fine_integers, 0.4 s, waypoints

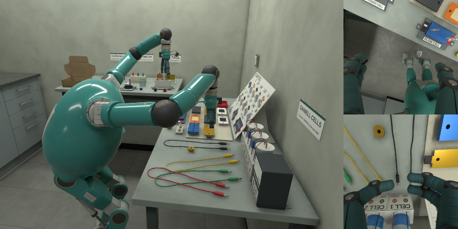R 538 -299 110, 9 -3 -100, 36 93 0, 21, tips 0 -19 129, 12 19 131, -12 19 131. L 438 249 241, -1 0 -100, 0 -100 0, 126, tips 0 75 145, 12 -74 147, -12 -74 147. Base. Camera 156 -1181 535, 20 91 -37, 98 -22 0
53802,-29938,11013,5551,30008,-193,2087,0,-1946,12921,1152,1850,13070,-1151,1850,13071,43846,24885,24141,-31384,7,94,12610,0,7514,14544,1151,-7404,14655,-1152,-7404,14655,0,0,0

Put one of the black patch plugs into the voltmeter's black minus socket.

53738,-29934,11054,5549,30003,-186,2126,0,-2024,12912,1151,1875,13083,-1151,1874,13083,43778,24895,24174,-31379,4,95,12610,0,7514,14544,1151,-7404,14655,-1151,-7404,14655,3313,-3408,11
